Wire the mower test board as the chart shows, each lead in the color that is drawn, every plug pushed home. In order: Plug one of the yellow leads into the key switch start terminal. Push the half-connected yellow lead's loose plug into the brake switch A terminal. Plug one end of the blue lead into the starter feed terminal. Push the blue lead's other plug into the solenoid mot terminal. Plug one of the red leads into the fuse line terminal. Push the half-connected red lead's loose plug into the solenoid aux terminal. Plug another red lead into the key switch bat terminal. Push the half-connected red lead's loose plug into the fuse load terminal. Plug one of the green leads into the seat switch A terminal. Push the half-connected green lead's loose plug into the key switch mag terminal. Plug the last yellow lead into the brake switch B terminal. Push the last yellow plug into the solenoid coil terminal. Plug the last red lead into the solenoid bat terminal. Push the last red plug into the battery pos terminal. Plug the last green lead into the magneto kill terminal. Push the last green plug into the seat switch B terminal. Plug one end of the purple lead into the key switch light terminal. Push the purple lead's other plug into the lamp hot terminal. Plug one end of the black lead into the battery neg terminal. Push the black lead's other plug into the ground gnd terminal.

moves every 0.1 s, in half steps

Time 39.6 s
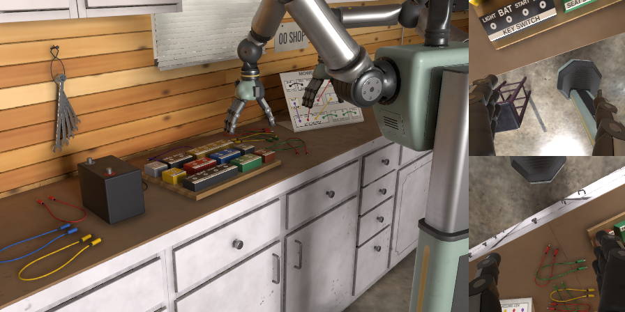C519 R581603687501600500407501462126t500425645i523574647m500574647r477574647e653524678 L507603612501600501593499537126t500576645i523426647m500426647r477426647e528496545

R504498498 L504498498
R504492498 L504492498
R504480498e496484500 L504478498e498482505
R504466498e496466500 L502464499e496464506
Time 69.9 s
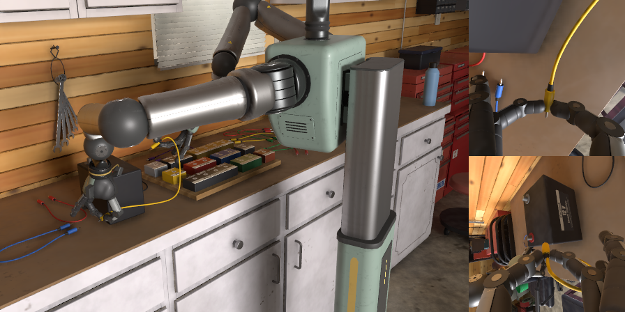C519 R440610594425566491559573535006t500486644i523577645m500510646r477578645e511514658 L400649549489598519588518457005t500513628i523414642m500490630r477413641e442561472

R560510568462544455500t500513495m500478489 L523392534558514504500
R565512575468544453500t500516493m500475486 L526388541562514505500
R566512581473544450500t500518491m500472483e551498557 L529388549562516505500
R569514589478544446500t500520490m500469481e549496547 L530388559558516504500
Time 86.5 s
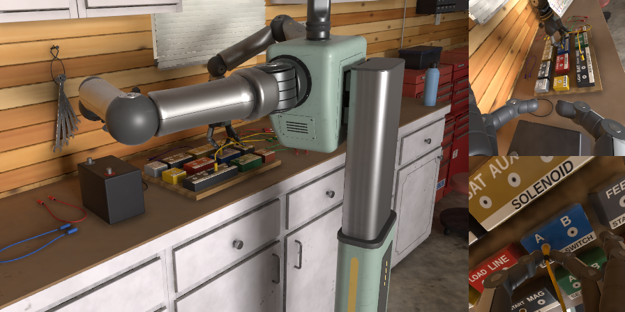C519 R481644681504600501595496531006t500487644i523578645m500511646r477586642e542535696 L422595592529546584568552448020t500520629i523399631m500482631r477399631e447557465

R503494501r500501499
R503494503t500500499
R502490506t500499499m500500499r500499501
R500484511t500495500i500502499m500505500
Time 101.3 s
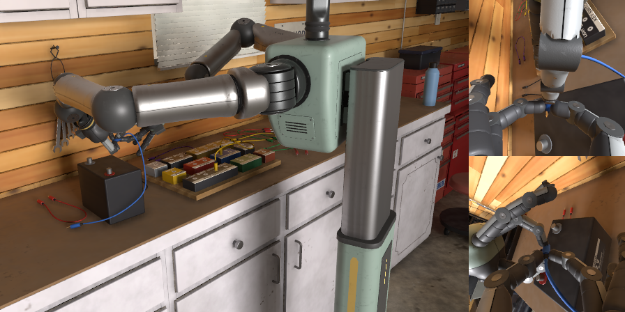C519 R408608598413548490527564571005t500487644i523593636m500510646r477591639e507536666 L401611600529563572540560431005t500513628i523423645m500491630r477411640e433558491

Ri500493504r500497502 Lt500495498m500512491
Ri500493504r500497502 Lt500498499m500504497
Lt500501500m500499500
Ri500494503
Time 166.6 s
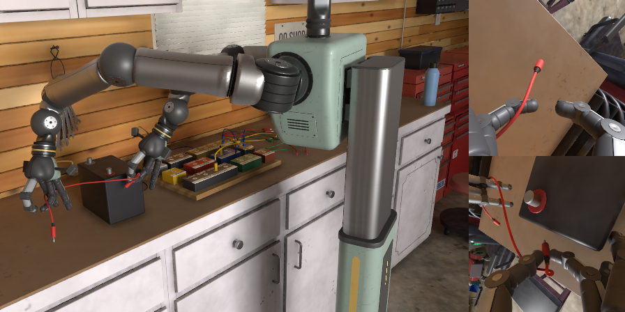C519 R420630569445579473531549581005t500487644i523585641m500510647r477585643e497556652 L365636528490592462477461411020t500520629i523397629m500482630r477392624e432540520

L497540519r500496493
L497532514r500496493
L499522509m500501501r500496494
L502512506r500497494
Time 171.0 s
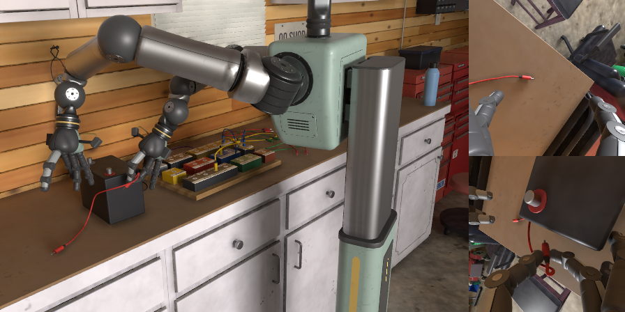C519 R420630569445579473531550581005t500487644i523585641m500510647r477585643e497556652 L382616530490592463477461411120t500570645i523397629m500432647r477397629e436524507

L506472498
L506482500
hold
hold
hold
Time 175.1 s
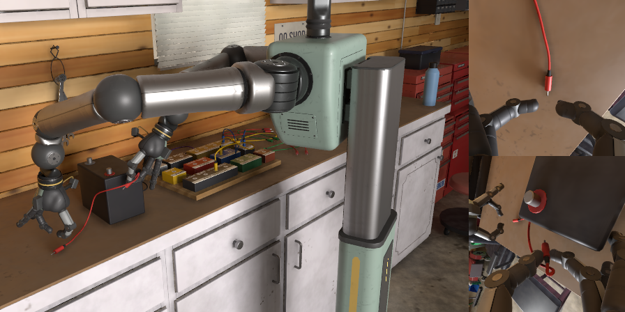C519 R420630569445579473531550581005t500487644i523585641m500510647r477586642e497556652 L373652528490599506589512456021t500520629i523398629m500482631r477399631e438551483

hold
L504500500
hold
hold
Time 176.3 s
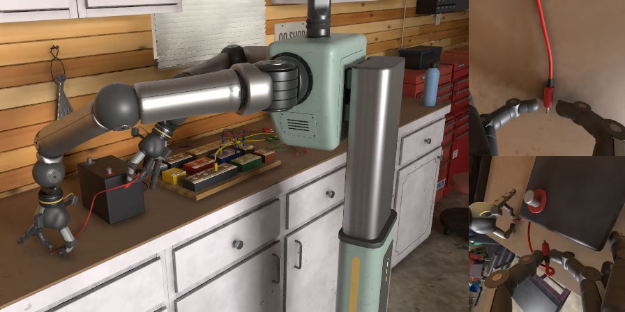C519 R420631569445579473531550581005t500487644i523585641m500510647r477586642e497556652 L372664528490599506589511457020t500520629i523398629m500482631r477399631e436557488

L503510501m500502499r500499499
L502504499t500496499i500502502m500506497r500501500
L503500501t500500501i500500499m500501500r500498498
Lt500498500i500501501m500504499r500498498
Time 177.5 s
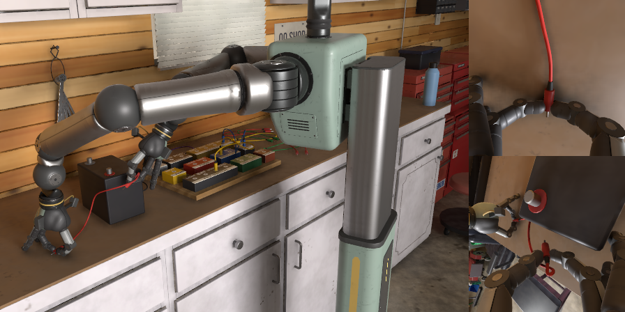C519 R420630569445579473530550581005t500487644i523585641m500510647r477586642e497556652 L372666528490599506589512457006t500513627i523411640m500490629r477413641e435558489

Li500503502m500513493r500498499
hold
L504492498
L504480500
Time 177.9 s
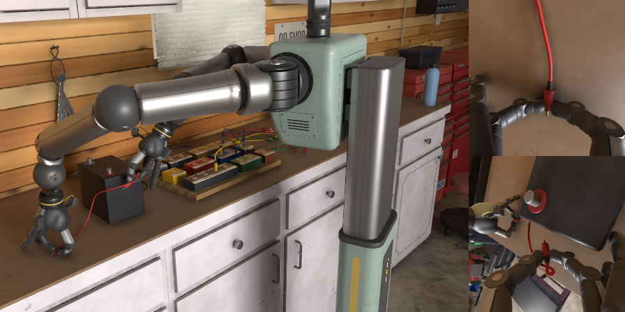C519 R420631569445579473531550581005t500487644i523585641m500510647r477586642e497556652 L372665528490599506589512457005t500513628i523413641m500490629r477412641e436557489

L505460502502500499500
L507444508504502498500
L514424518509506496500
R504498500 L520408533517512493500e507462480
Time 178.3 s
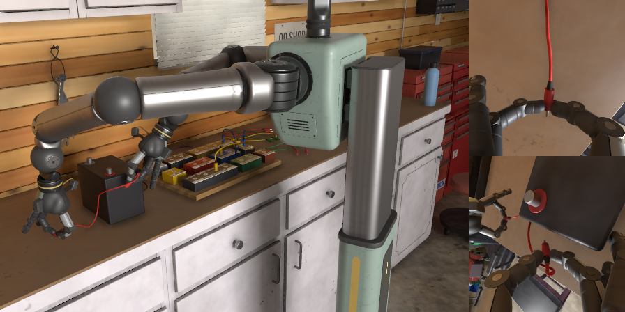C519 R420630569445579473531550581005t500487644i523585641m500510647r477586642e497556652 L374651531492599511588512455005t500513628i523413642m500490630r477411640e437553485

R514494507499506498500 L526398548526516489500e508462484
R525490520498516494500 L529392561531518487500e506468493
R544482538499528487500i500495502 L535392570533520486500e504474498
R562478552500540483500 L539396579536520487500e503478501
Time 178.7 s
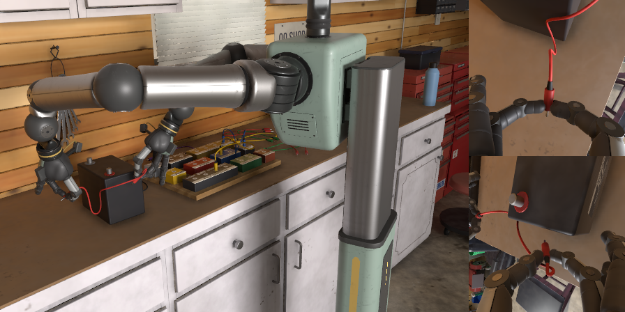C519 R427628574447582480546548575005t500487644i523578644m500510647r477586642e498555654 L380629545504594534582516446005t500513628i523413642m500490630r477411640e439545480

R577472568501554480500 L540400587537520489500
R584470580502564480500e504432498 L543404588535520490500
R585470586502566480500e507390491 L544412592531520492500
R584472595503568481500e517374489 L546418596530518494500m500514491
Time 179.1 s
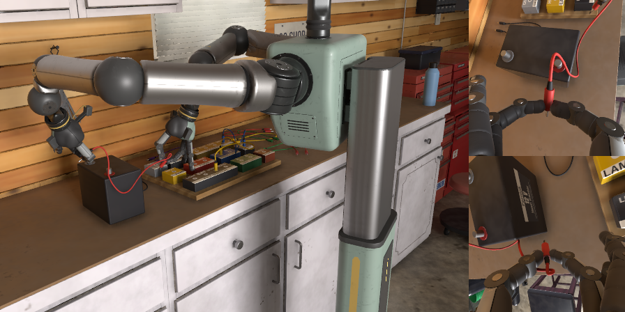C519 R444622592455589504581539545005t500487644i523577645m500510647r477587642e499541656 L389608565516582554575526439005t500513628i523413642m500490630r477411640e440542480

R581474603504568483500e527380491 L549430603529516497500
R578476611502566484500e539390501 L551440609527514498500
R569480617498560484500e553398513 L552452613522512500500
R561484622495554483500e559424534 L552466617518510501500
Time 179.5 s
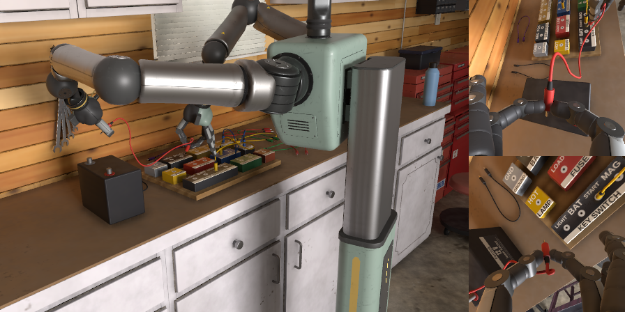C519 R460618617472594521596528503005t500487644i523577645m500510647r477587642e508516658 L400596589523572566569536437005t500513628i523413642m500490630r477411640e438542484

R552488628491548482500e561468566 L554484621516510502500
R544494633485544480500e567500591 L557500624513508501500
R529502635478534479500e570520592 L553518619510504503500
R517508636476526478500 L552530617508502503500
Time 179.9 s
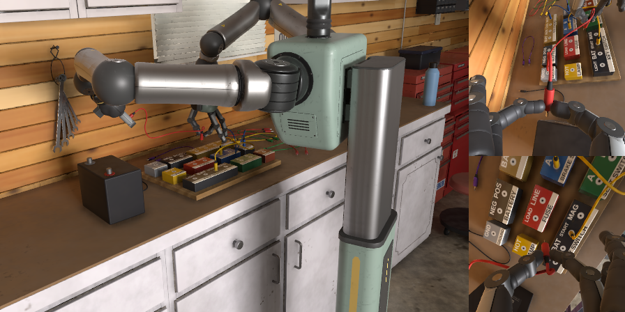C519 R468618646492599514595512471005t500487644i523577645m500510647r477587642e524514675 L412598616526566570565542436005t500513628i523413642m500490630r477411640e434545496

R505518619475518480500 L547538600505502502500
R498530596478512483500 L539540579
R497546566484508487500 L526534554503500501500
R495556541490504491500 L515524533
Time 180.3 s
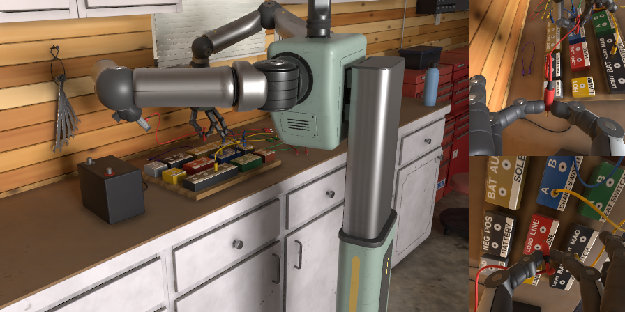C519 R467625663504600499593496463005t500487644i523577645m500510647r477587642e530523686 L419605632527565571564544436005t500513628i523413642m500490630r477411640e431551509

R499556518 L507510512
R501552502500500500500 L504502500
R501538497
R504524498
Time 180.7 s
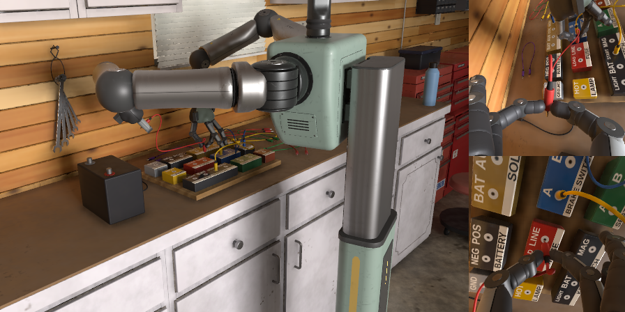C519 R467636666506600497593494463005t500487644i523577645m500510647r477587642e527530687 L419607633526565572564544437005t500513628i523413642m500490630r477411640e431552510

R502510499
hold
R502498499
Lt500493497m500514490
hold
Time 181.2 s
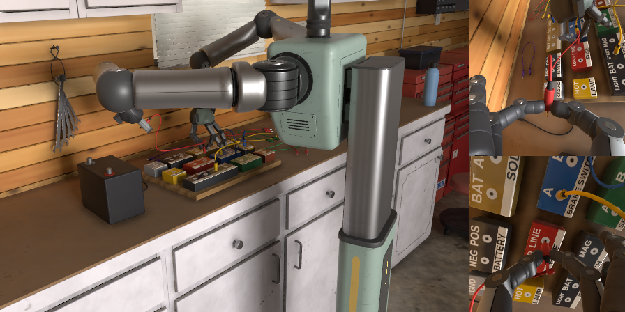C519 R467638666505600498593494463005t500487644i523577645m500510647r477587642e527531687 L419607633526565572564544437005t500513628i523413642m500490630r477411640e431552510

hold
hold
R502500499 L501498497
hold
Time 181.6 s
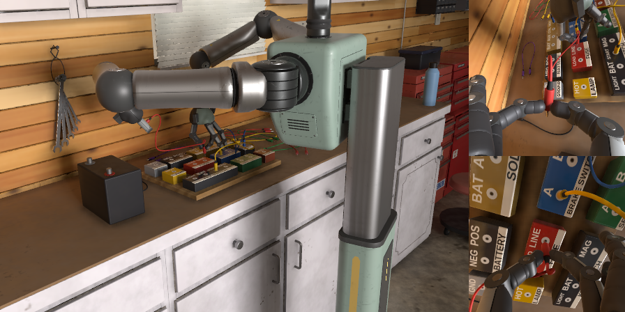C519 R467638666505600498593494463005t500487644i523577645m500510647r477587642e527531687 L419607633526565572564544437005t500513628i523413642m500490630r477411640e431552510

R502498499
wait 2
R502500499
R502502499497500499500
R504504498494500500500
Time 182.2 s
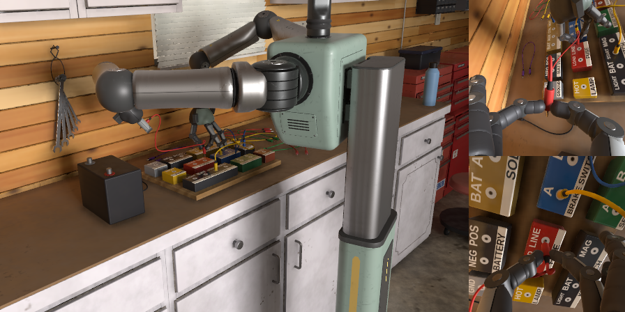C519 R466638665506600496593493463005t500487644i523577645m500510647r477587642e527531687 L419607633526565572564544437005t500513628i523413642m500490630r477411640e431552510

R504506498492500501500
R504508498492500501500
R502510499492500501500
R502510499494500500500
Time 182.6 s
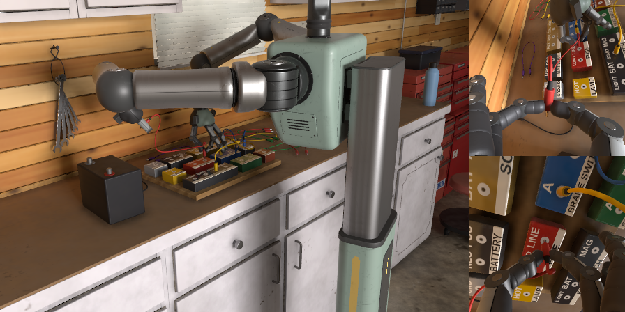C519 R467640665505599491593492463005t500487644i523577645m500510647r477587642e528533688 L419607633526565572564544437005t500513628i523413642m500490630r477411640e431552510

R504508498497500499500
R504508498
R502510499 Lt500493497m500515489
R503512501
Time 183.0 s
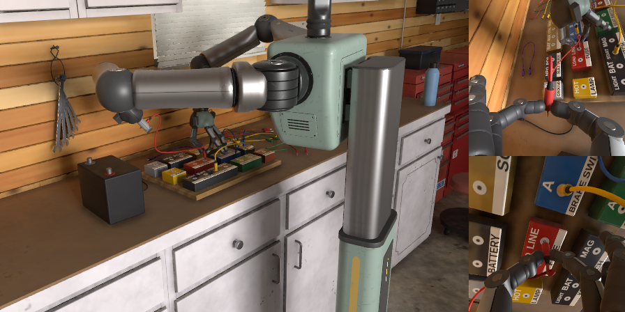C519 R466642665505599489593491463005t500488644i523577645m500510646r477587642e528534688 L419607633526565572564544437005t500513628i523413642m500491630r477411640e431552510

R504516500
R505520502
R506522504
R503500501500500500500
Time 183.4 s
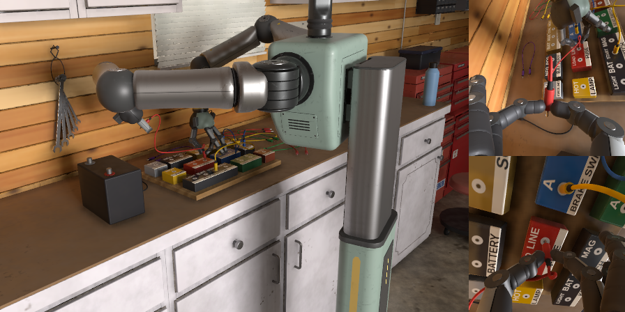C519 R466642665505599489593491463004t500489643i523577645m500511646r477587642e528535688 L419607633526565572564544437005t500513628i523413642m500491630r477411640e431552510

R503498503
hold
hold
hold
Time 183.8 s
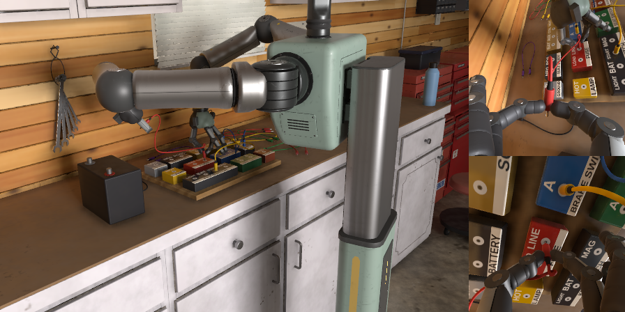C519 R466642665505599489593491463004t500489643i523577645m500511646r477587642e528535689 L419607633526565572564544437005t500513628i523413642m500491630r477411640e431552510

hold
hold
R507494501
R509488501
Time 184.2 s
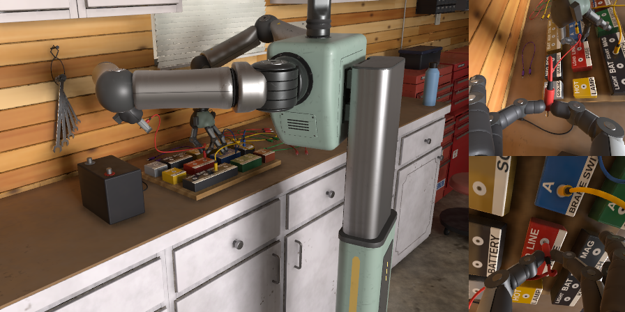C519 R467641665505599489593491463004t500489643i523577645m500511646r477587642e528535689 L419607633526565572564544437005t500513628i523413642m500491630r477411640e431552510

R508484499t500520490i500500501m500466480
R506484498t500514494i500498501m500474487r500501499
Rt500510497m500481492
Ri500499500
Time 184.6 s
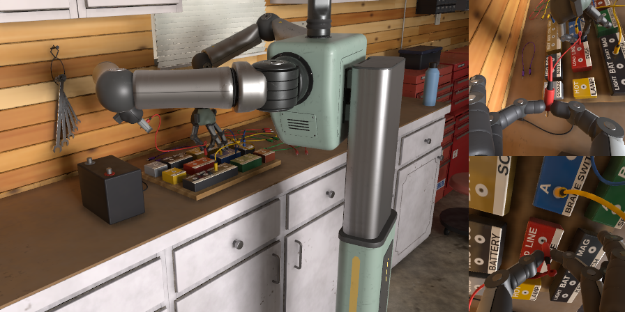C519 R468639665505599489593491463006t500488644i523575646m500511647r477584643e530533689 L419607633526565572564544437005t500513628i523413642m500491630r477411640e431552510

R502498499i500501500r500504498
Rm500481491
hold
R502498499502500499500
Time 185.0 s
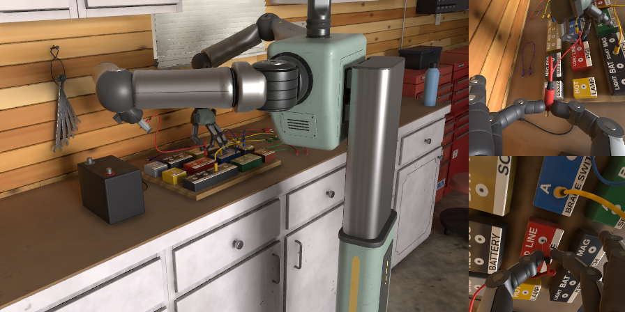C519 R467639665505599490593491463006t500488645i523577645m500511647r477588641e530533689 L419607633526565572564544437005t500513628i523413642m500491630r477411640e431552510

R502500499504500498500
R499502498506500498500
R498504501509500496500
R498504501511500495500
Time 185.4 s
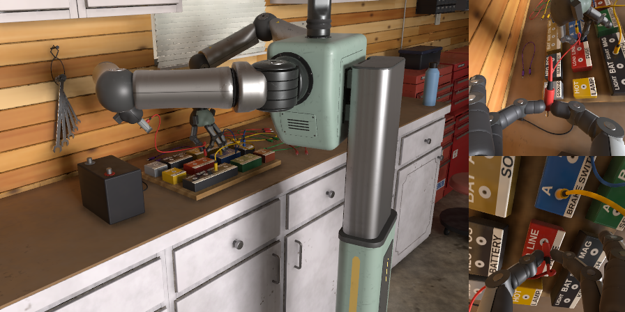C519 R467640666508600495592491463006t500488645i523577646m500511647r477588641e527533687 L419607633526565572564544437005t500513628i523413642m500491630r477411640e431552510

R500506500
R502508499504500498500
R503510501
R503510501
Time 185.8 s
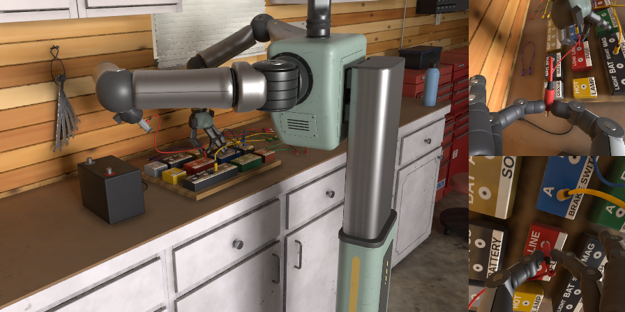C519 R466642666509600497592491463006t500488644i523577646m500511647r477588640e524534685 L419607633526565572564544437005t500513628i523413642m500491630r477411640e431552510

R504510500t500511495i500501500r500499500
R504514500t500514493m500477488
R505518502t500516492m500473486r500499501
R504522505t500518491m500469483r500496502
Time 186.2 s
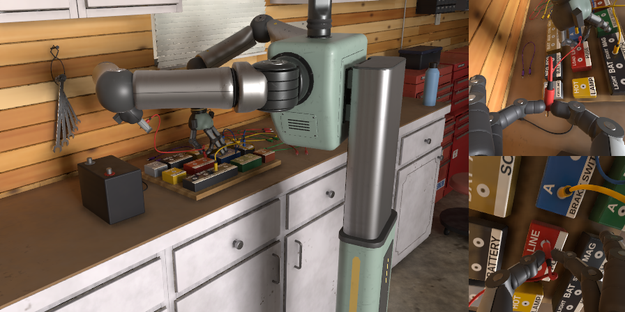C519 R466643665508600497592491463005t500490643i523578645m500512647r477588641e524534685 L419607633526565572564544437005t500513628i523413642m500491630r477411640e431552510

R506524504t500519490i500500499m500466480r500496502 Lt500493498m500515488
R507524506t500520489m500463477r500501499
R504516505t500517491m500471481
R503504501
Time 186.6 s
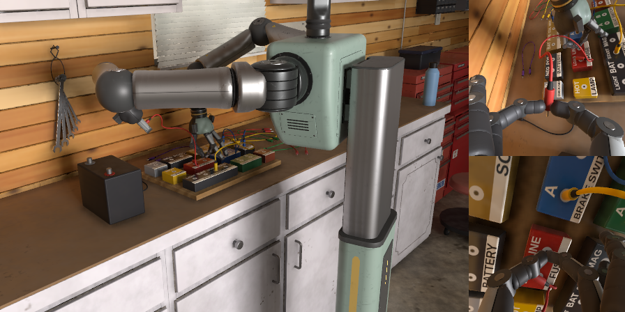C519 R466647666509600497592491463000t500493642i523578645m500504644r477583644e523537685 L419607634526565572564544437005t500513629i523413642m500491630r477411640e431552510

Rt500495503i500525484m500503503r500520485
Rt500498503m500500502
Rm500499502
R502498499t500502501
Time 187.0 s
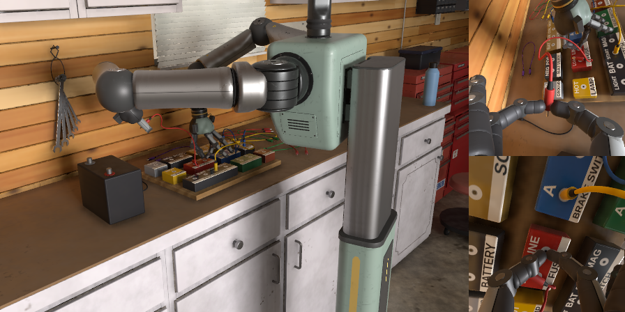C519 R467647666509600498592491463000t500490644i523600631m500506647r477597634e523537685 L419607633526565572564544437005t500513629i523413642m500491630r477411640e431552510

Rt500504501
Rt500507497i500499501m500487494r500503497
Rt500512494i500497503m500479488r500501499
Rt500506496m500486492r500502498
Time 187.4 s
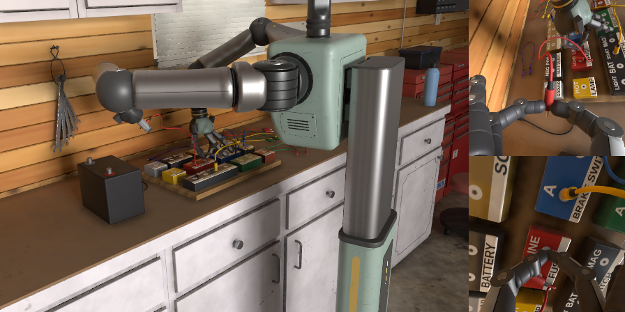C519 R467647666509600497592491463000t500492644i523601631m500505647r477597634e523537685 L419607633526565572564544437005t500513629i523413642m500491630r477411640e431552510

Rt500495499i500500501m500502498
Rt500486500i500502498m500515500r500505495
Rt500486501m500516501
Rt500489501i500502498
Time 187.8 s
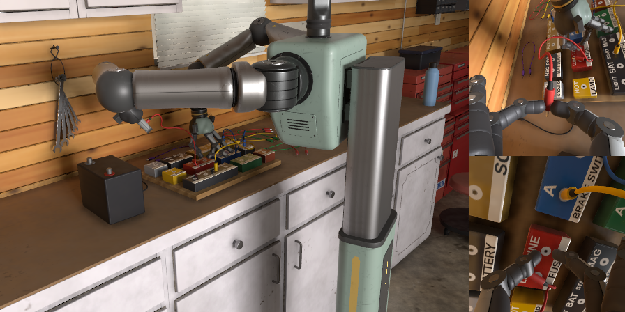C519 R467647666509600497592491463018t500481645i523599632m500517647r477598634e523537685 L419607633526565572564544437005t500513629i523413642m500491630r477411640e431552510

hold
Ri500503498m500502500
Rt500499500i500504496
Rt500501500i500502498
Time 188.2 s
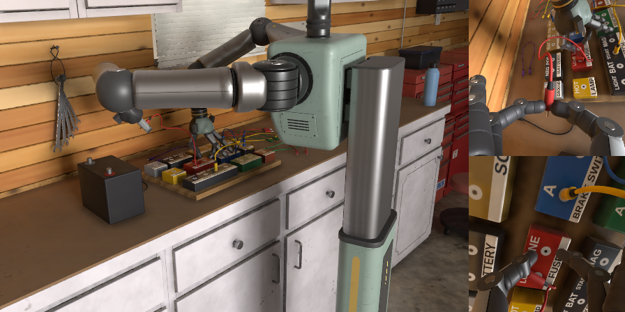C519 R467647666509600497592491463025t500478645i523602630m500520647r477598633e523537685 L419607633526565572564544437005t500513629i523413642m500491630r477411640e431552510

Rt500501500
R503496503
R504492505
R506486510
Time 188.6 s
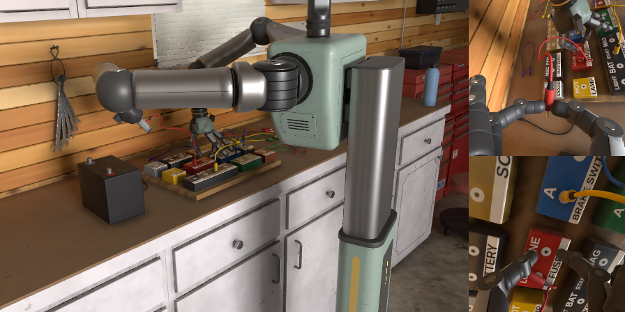C519 R467646667509600497592491463024t500479645i523602629m500520647r477598633e524536686 L419607633526565572564544437005t500513629i523413642m500491630r477411640e431552510

R508480514
R513470521
R515460526
R515456526
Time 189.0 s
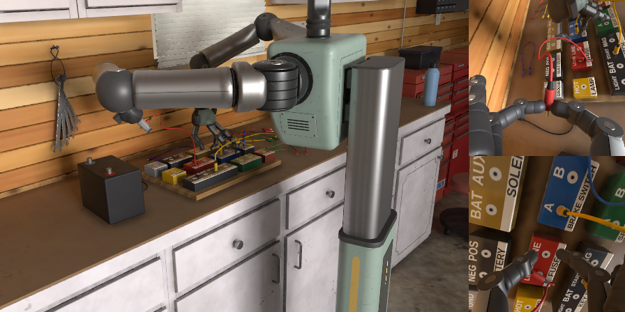C519 R469639672508600497592491463024t500479645i523602629m500520647r477598633e528533688 L419607633526565572564544437005t500513629i523413642m500491630r477411640e431552510

R512456525
R509464518
R507476512i500501499
R505486507
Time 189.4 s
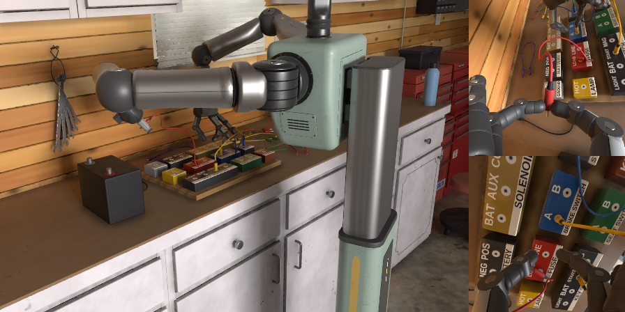C519 R471632676508600497592491463024t500479645i523602630m500520647r477598633e532529689 L419607633526565572564544437005t500513629i523413642m500491630r477411640e431552510

hold
hold
Ri500502498 L506482498502502499500
L509464496503502497500
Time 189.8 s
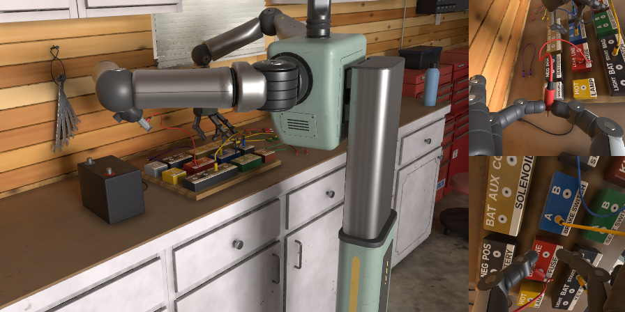C519 R470632676509600497592491463024t500479645i523602629m500520647r477598633e532529689 L419604633527564572564544437005t500513629i523413642m500491630r477411640e431552510

L517438493504504494500
L522418491505506491500
L530396490508510488500
R504498498 L536386487511514485500e504466494
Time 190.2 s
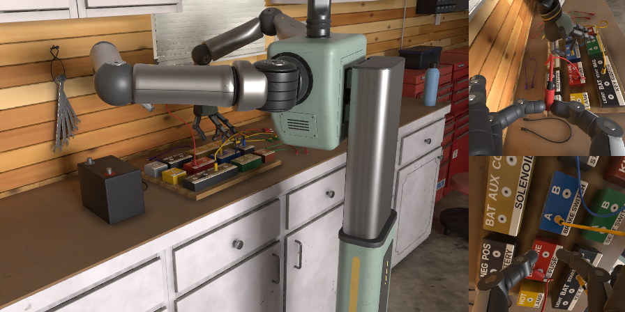C519 R471632676509600497592491463024t500479645i523603629m500520647r477598633e532529689 L424589632534559573564543436005t500513629i523413642m500491630r477411640e431548507

L543386484514516481500
L545398477515514479500
L537420463515510479500
L524444447514506481500
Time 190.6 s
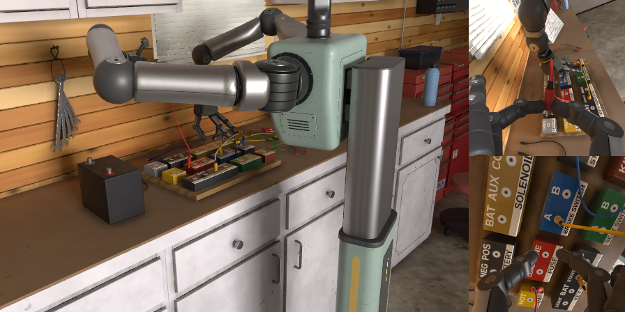C519 R471632676509600497592491463024t500479645i523603629m500520647r477598633e532529689 L433565625549544575564541435005t500513629i523413642m500491630r477411640e433545501

L505468429510496487500
L487486415505488491500
L477494406503482497500
L470498404502478499500e539506406
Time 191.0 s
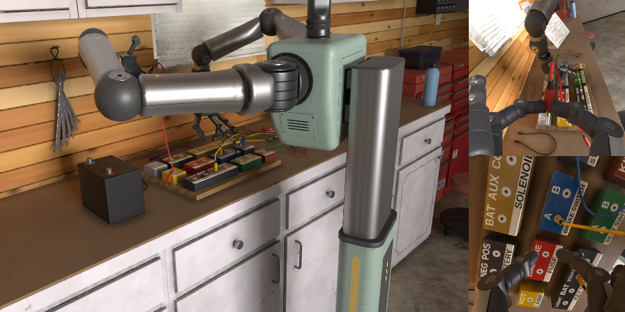C519 R471632675509600497592491463024t500479645i523603629m500520647r477598633e532529689 L429562606543538582572540444005t500513629i523413642m500491630r477411640e438550482

L468500405500478500500
L468498405500478500500
L467500408499478498500
L467500408500478500500
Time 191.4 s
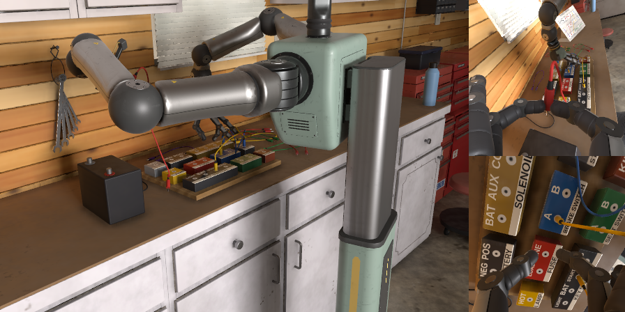C519 R471632675509600498592491463024t500479645i523603629m500520647r477598633e532528689 L420562585528538588581539457005t500513629i523413642m500491630r477411640e449551463

L468498405500478500500
L468498405500478500500
L469500407500478500500
L469498409500478500500
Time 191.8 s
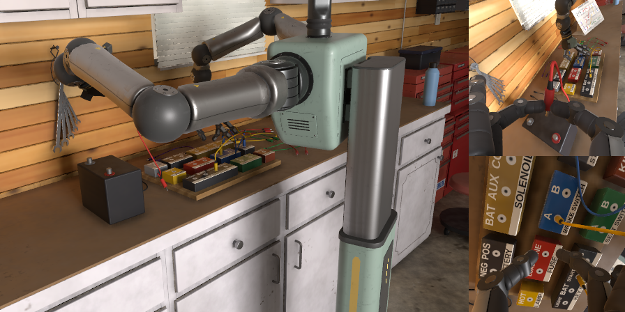C519 R471632675509600498592491463024t500479645i523603629m500520647r477598633e532529689 L412563564512537592588540472005t500513629i523413642m500491630r477411640e463551449

L467498410500478500500
Ri500500501 L467498410500478500500
L469498407497476499500e544504471
L469498407498476501500
